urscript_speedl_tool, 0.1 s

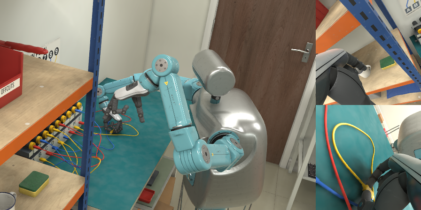R -74 1156 1866, -9 94 -33, 96 0 -28, 1, tips 18 36 106, 19 58 107, 7 45 63. L -14 665 1175, 0 100 0, 100 0 9, 72, tips 15 12 123, 16 -105 124, 6 -44 74. Base. Camera 1938, 7 46 89, 99 -14 0

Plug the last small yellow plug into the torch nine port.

speedl(in_tool([-0.044, -0.025, -0.080, 0.00, 0.00, 0.00]), a=5) # right
rq_move(255) # right
set_thumb([0.000, 0.000, 0.000]) # right
set_index([0.000, 0.000, 0.000]) # right
set_middle([0.000, 0.000, 0.000]) # right
speedl(in_tool([0.000, 0.000, 0.000, 0.00, 0.00, 0.00]), a=5) # left
rq_move(64) # left
set_thumb([0.000, 0.000, 0.000]) # left
set_index([0.000, 0.000, 0.000]) # left
set_middle([0.000, 0.000, 0.000]) # left
set_base([0.000, 0.000, 0.00])
